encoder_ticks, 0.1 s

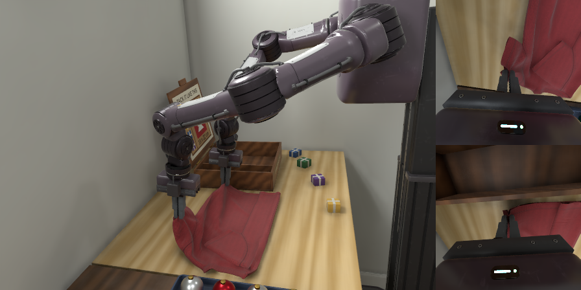R joints 83 7 -124 72 -52 -1 69, 506 -36 55, 9 1 -100, -100 0 -9, 5. L joints 69 40 -88 71 -68 -14 28, 562 264 97, 9 1 -100, -100 0 -9, 4. Torso joints 811. Base. Camera 184 1066 604, 28 -90 -33, -96 -27 -8
2992,2127,637,2871,1452,2031,2828,5,2834,2505,1043,2851,1270,1888,2364,4,811,0,0,2048

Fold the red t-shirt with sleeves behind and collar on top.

3001,2143,637,2927,1457,1974,2856,7,2822,2578,1054,2984,1282,1844,2410,6,811,0,0,2048
